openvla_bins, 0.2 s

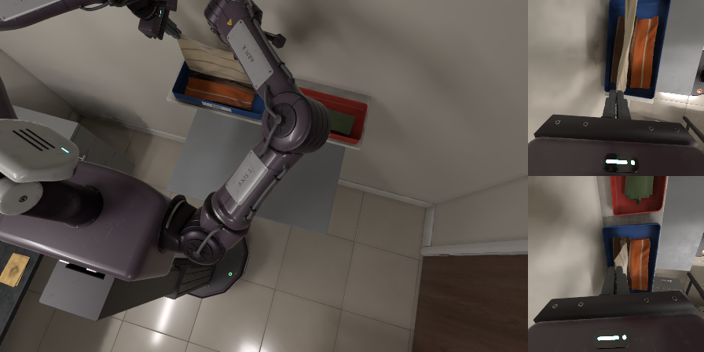R -42 -362 831, 2 -4 100, -26 96 4, 2. L -263 -427 850, 28 4 96, -26 96 4, 2. Base. Camera 2041, 0 -28 -96

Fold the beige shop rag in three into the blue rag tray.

126 134 129 124 126 128 7 127 134 129 126 128 128 7 128 128 128
